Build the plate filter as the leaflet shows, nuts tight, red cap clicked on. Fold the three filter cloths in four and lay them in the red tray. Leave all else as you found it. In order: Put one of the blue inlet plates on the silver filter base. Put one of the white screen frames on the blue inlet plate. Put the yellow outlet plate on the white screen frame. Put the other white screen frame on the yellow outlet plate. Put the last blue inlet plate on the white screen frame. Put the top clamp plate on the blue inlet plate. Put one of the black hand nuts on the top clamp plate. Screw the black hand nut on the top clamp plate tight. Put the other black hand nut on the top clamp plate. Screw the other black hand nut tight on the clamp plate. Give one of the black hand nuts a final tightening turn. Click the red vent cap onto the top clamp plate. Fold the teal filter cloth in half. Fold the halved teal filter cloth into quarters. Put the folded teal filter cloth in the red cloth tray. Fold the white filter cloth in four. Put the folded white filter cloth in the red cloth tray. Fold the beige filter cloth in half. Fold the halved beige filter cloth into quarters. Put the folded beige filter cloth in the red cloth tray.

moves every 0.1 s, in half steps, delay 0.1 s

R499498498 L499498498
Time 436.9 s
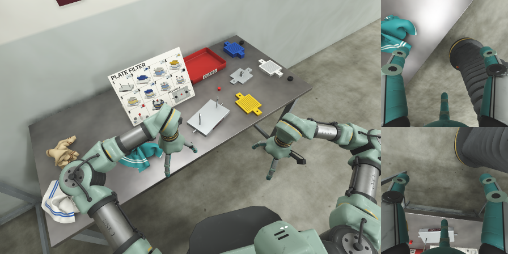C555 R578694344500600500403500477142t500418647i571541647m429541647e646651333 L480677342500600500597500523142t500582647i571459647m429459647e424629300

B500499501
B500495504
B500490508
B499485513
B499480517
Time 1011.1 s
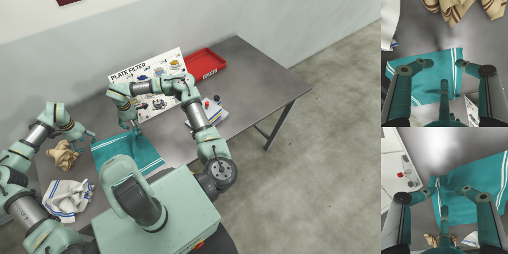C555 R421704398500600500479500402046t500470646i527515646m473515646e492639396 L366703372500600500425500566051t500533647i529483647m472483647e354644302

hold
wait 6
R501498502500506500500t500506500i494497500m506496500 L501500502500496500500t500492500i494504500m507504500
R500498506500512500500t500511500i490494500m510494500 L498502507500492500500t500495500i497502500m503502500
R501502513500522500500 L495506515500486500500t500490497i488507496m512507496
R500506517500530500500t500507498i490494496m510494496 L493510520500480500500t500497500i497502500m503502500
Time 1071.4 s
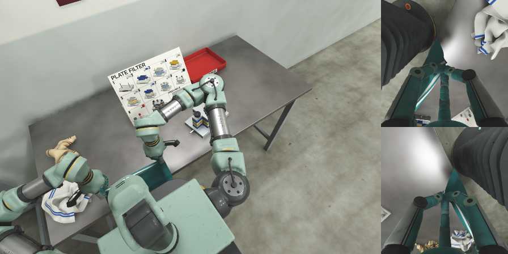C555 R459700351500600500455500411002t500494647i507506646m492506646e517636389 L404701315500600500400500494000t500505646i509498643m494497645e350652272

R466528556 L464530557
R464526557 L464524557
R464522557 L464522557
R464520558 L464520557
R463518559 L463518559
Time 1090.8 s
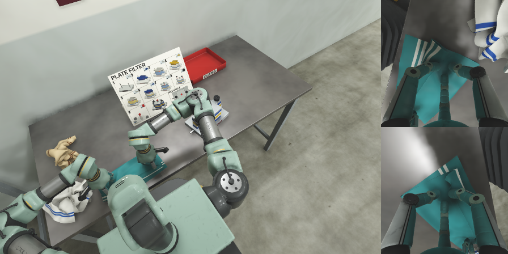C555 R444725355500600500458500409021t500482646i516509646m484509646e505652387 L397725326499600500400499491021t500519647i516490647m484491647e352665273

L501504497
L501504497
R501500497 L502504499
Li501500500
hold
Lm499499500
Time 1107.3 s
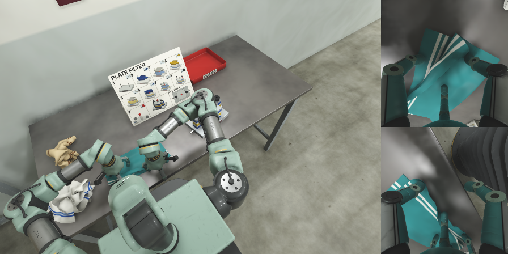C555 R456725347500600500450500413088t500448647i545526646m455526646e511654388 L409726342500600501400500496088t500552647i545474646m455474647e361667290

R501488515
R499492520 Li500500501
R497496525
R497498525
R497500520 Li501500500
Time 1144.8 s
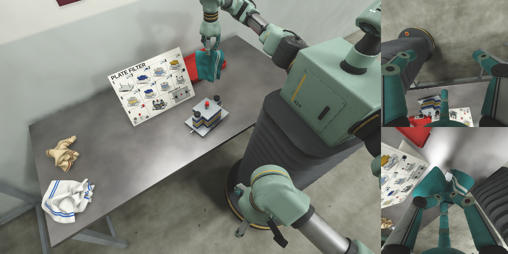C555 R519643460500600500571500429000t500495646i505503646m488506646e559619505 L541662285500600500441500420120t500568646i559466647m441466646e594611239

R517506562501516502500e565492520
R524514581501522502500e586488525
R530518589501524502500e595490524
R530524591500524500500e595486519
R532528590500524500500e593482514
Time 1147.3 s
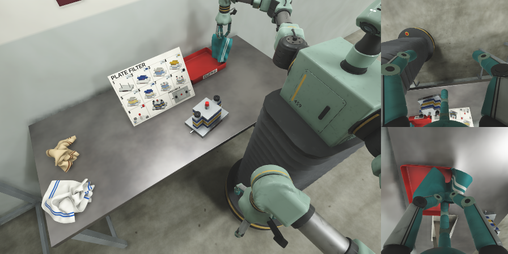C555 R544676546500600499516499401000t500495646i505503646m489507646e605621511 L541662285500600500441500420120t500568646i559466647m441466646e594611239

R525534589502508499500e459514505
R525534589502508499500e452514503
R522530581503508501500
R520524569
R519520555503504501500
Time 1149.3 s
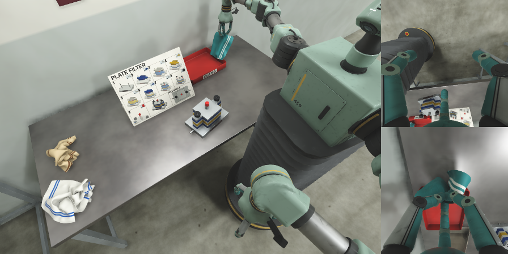C555 R549685568500600500511500401000t500495646i505503646m489507646e592625512 L541662285500600500441500420120t500568646i559466647m441466646e594611239

hold
R504496499
hold
R504492500
R506486500
R510476503
R512468504
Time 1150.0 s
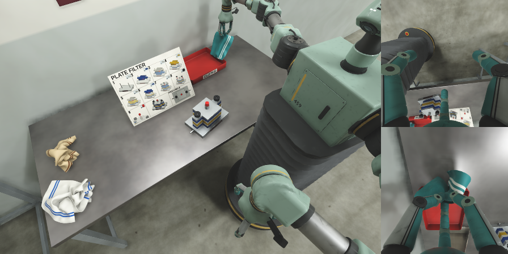C555 R549685568500600500511500401000t500495646i505503646m489507646e592624512 L541662285500600500441500420120t500568646i559466647m441466646e594611239

R517464506
R520464507
R523468509
R523476510
R525484510
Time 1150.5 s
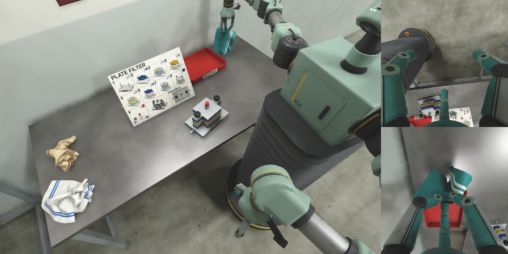C555 R552678569500600500511500401000t500495646i505503646m489507646e593620512 L541662285500600500441500420120t500568646i559466647m441466646e594611239

R526498512
R525508510
R520520507
R511524502
R501524497
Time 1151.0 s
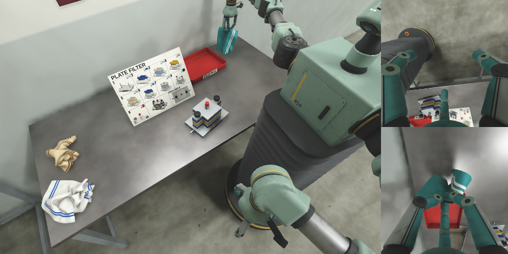C555 R556680571500600500511500401000t500495646i505503646m489507646e594621512 L541662285500600500441500420120t500568646i559466647m441466646e594611239

R495520493
R493514492
R493510492
hold
hold
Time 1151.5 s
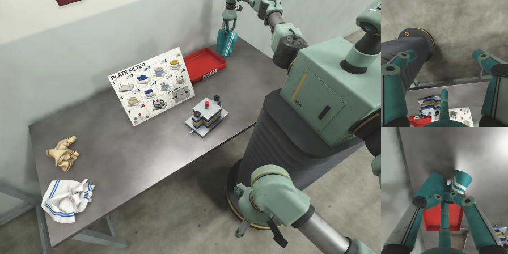C555 R555684571500600500511500401000t500495646i505503646m489507646e594623512 L541662285500600500441500420120t500568646i559466647m441466646e594611239

R501498497
hold
hold
hold
hold
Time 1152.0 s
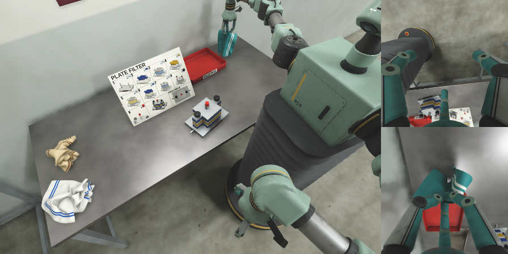C555 R555684570500600500511500401000t500495646i505503646m489507646e594623512 L541662285500600500441500420120t500568646i559466647m441466646e594611239

hold
hold
hold
hold
hold
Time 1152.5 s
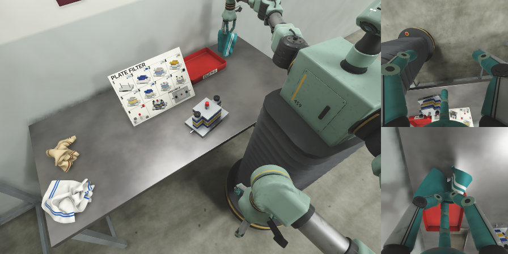C555 R555684570500600500511500401000t500495646i505503646m489507646e594623512 L541662285500600500441500420120t500568646i559466647m441466646e594611239

hold
hold
hold
hold
hold
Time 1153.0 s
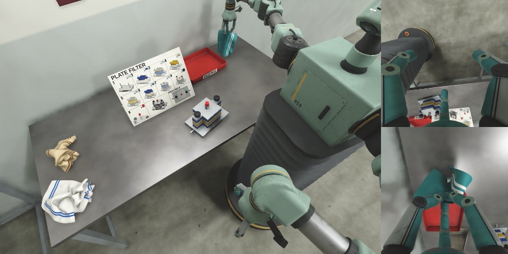C555 R555684570500600500511500401000t500495646i505503646m489507646e594623512 L541662285500600500441500420120t500568646i559466647m441466646e594611239

hold
hold
hold
hold
hold
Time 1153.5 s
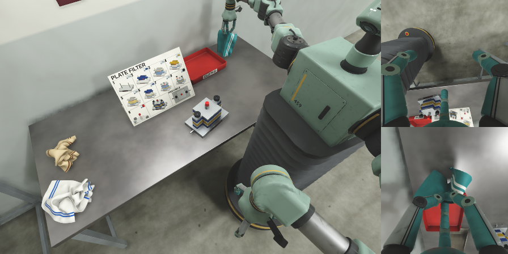C555 R555684570500600500511500401000t500495646i505503646m489507646e594623512 L541662285500600500441500420120t500568646i559466647m441466646e594611239

hold
hold
hold
R496498495
R488498490
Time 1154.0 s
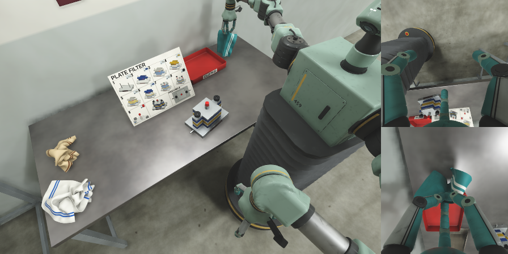C555 R555684570500600500511500401000t500495646i505503646m489507646e594623512 L541662285500600500441500420120t500568646i559466647m441466646e594611239

R477502483e488512502
R468504478
R462506474
R457508471
R454512470
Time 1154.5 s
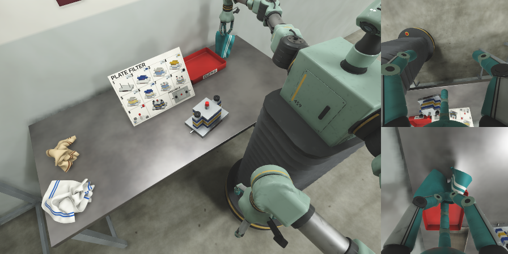C555 R549685567500600500511500401000t500495646i505503646m489507646e593625512 L541662285500600500441500420120t500568646i559466647m441466646e594611239

R454514468
R453518467501500497500
R455518466504500494500
R455522466505500492500
R457524467505500492500
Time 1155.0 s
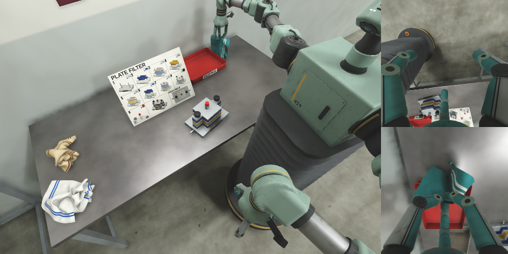C555 R540689561502600501511501401000t500495646i505503646m489507646e589627511 L541662285500600500441500420120t500568646i559466647m441466646e594611239

R458526469505500492500e464516496
R458528469505500492500
R458528469507500491500
R458528469507500491500
R457528467507500489500
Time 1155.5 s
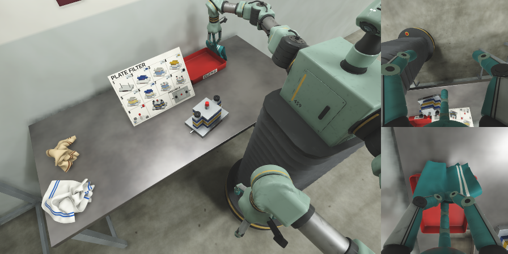C555 R531695555509599506511505401000t500495646i505503646m489507646e582629511 L541662285500600500441500420120t500568646i559466647m441466646e594611239

R458528469507500489500
R458530469507500489500
R458530469507500491500
R464528473507500491500
R469524475507500491500
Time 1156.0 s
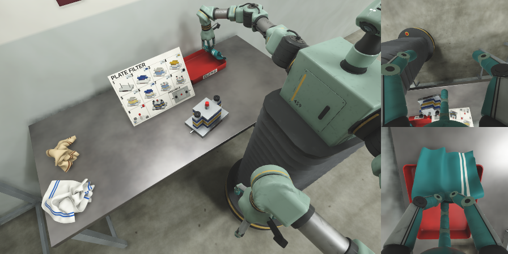C555 R523701550515598510511508401000t500495646i505503646m489507646e574629509 L541662285500600500441500420120t500568646i559466647m441466646e594611239

R478518481
R484512485505500496500
hold
R496500495502500499500 L504498499
hold
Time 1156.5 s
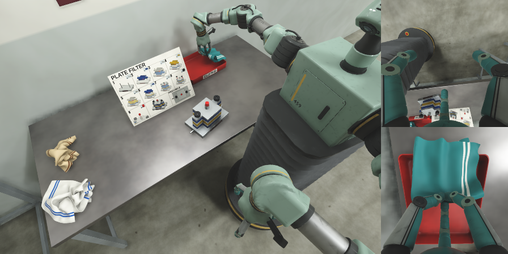C555 R518705547520597514512511401000t500495646i505503646m489507646e567629508 L541662285500600500441500420120t500568646i559466647m441466646e594611239

hold
hold
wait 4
R500498496
R497502493501500497500
R495504491
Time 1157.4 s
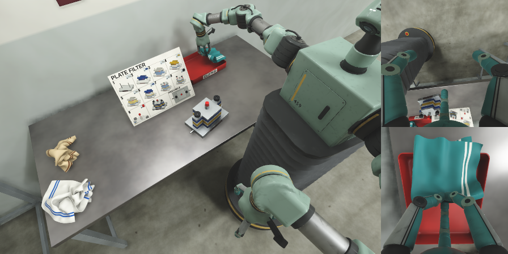C555 R518705546520597513511511401000t500495646i505503646m489507646e567629507 L541662285500600500441500420120t500568646i559466647m441466646e594611239

R493504492
R491504493501500497500
R492504490503500497500
R492504490
R492504490503500497500
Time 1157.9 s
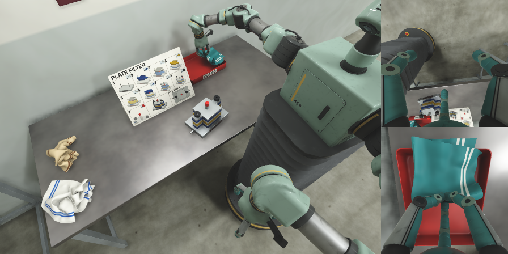C555 R516707545522596514512512401000t500495646i505503646m489507646e563628506 L541663285500600500441500420120t500568646i559466647m441466646e594611239

R492504490
R492504490501500497500
R492504490501500497500
R492504490
R493504492503500497500
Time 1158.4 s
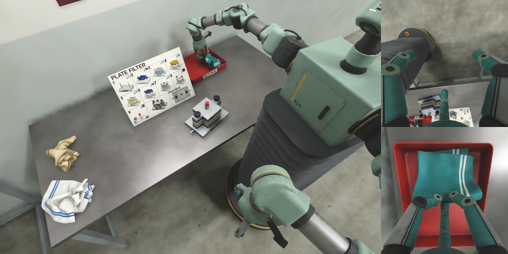C555 R513709543524596516512513402000t500495646i505503646m489507646e558627505 L541663285500600500441500420120t500568646i559466647m441466646e594611239

R492504490
R492504490503500497500
R492504490
R492504490503500497500
R493504492
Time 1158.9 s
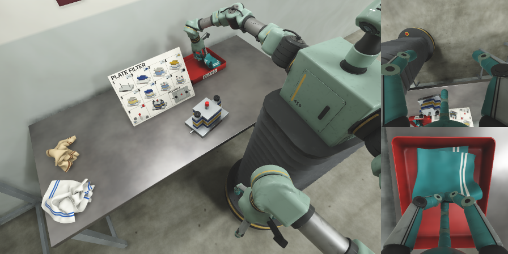C555 R511711542526595517512514402000t500495646i505503646m489507646e554625503 L541663285500600500441500420120t500568646i559466647m441466646e594611239

R492504490
R494504489501500497500
R492504490501500497500e473500485
R492504490503500497500e472502483
R492504490e475504484
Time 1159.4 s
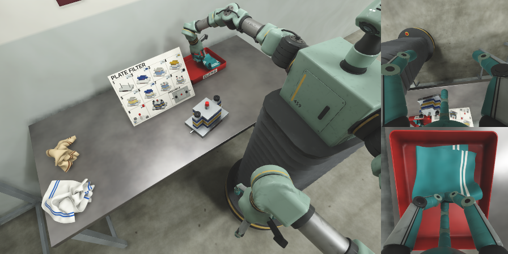C555 R509712540528594518512515402000t500495646i505503646m489507646e549625500 L541663285500600500441500420120t500568646i559466647m441466646e594611239

R491504488e473504485
R494504489501500497500e477504483
R492504490
R492504490501500497500
R492504490501500497500
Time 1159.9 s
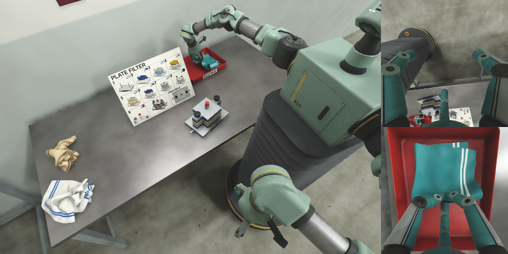C555 R507714539530594519513516402000t500495646i505503646m489507646e545625498 L541662285500600500441500420120t500568646i559466647m441466646e594611239

R492504490
R492504490503500497500
R492504490
R492504490
R493504492502500499500
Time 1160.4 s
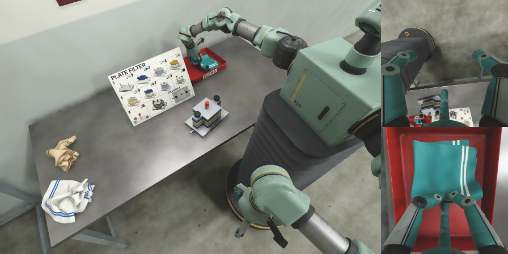C555 R505716537532593520513517402000t500495646i505503646m489507646e540627495 L541663285500600500441500420120t500568646i559466647m441466646e594611239

R492504490501500497500
R492506490e480518482
R492506490503500497500e480520482
R494506489
R494506489
